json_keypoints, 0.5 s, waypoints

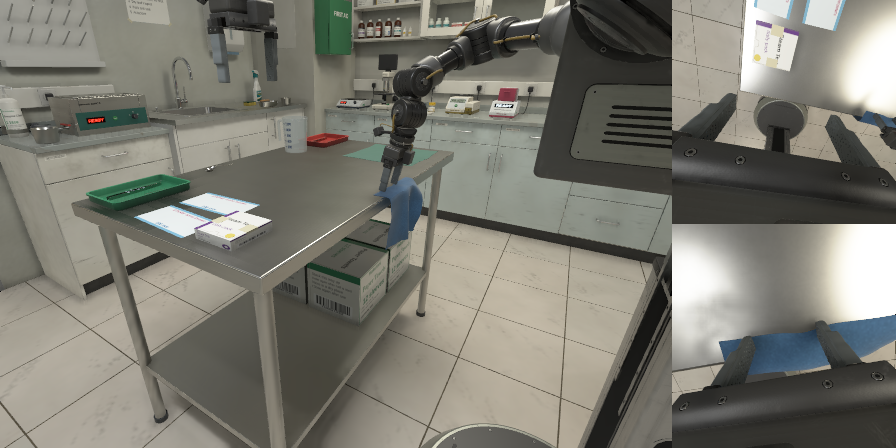R 525 -325 875, 22 1 -98, 2 -100 0, 75. L 623 110 1180, 0 0 -100, 0 -100 0, 110. Camera 111 616 1191, 49 -77 -40, -84 -54 0
{"right": {"points": [498.7, -326.1, 992.6, 523.6, -278.0, 875.5, 525.5, -373.0, 875.4]}, "left": {"points": [622.6, 110.5, 1300.3, 622.6, 45.5, 1180.3, 622.5, 175.5, 1180.2]}}

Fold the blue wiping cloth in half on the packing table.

{"right": {"points": [497.9, -326.9, 988.6, 522.2, -278.7, 871.4, 524.0, -373.7, 871.2]}, "left": {"points": [623.6, 109.4, 1299.8, 623.4, 44.3, 1179.9, 623.5, 174.3, 1179.8]}}
